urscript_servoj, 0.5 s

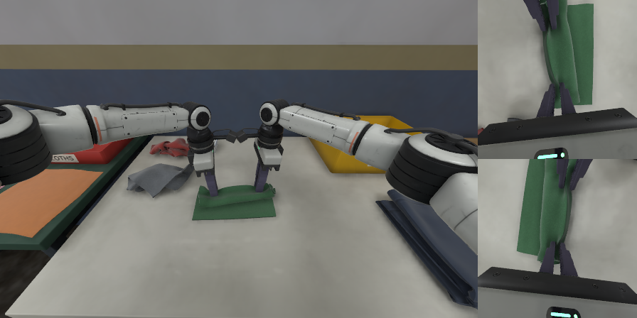R joints 90 10 -92 52 96 -85 -55, 593 -67 28, -1 9 -100, 99 12 1, 12. L joints 100 15 -110 64 110 -74 -38, 574 83 28, 2 -9 -100, -99 -13 0, 13. Torso joints 286. Base. Head 0 36. Camera 156 0 451, 81 0 -58, 0 -100 0
servoj([1.5776, 0.1778, -1.6100, 0.9092, 1.6754, -1.4875, -0.9682]) # right
rq_move(230) # right
servoj([1.7462, 0.2667, -1.9206, 1.1202, 1.9169, -1.3002, -0.6597]) # left
rq_move(228) # left
set_torso([0.286])
set_base([0.000, 0.000, 0.0000])
set_head([0.0009, 0.6209])

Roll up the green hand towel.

servoj([1.5740, 0.1865, -1.6132, 0.9291, 1.6717, -1.4892, -0.9581]) # right
rq_move(240) # right
servoj([1.7443, 0.2718, -1.9240, 1.1415, 1.9093, -1.2960, -0.6507]) # left
rq_move(249) # left
set_head([-0.0003, 0.6208])
